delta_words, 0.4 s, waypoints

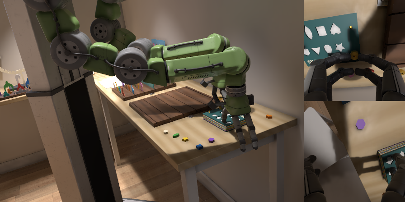R 218 454 817, 1 100 5, -5 -5 100, 126, tips 19 -94 133, 18 94 134, -18 94 134, -18 -94 134. L 235 440 1039, 7 100 1, -25 0 97, 13, tips 19 14 130, 18 -15 131, -18 -8 128, -18 9 128. Base. Camera 454, -5 34 94, 99 16 0

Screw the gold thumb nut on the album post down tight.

R left 4 down 10 near 2 tipnear 3t500500500i500491505m500490507r500500500 L left 4 down 2 near 17 cw 55 close 13t500497499i500505497m500501500r500500500 B500500500
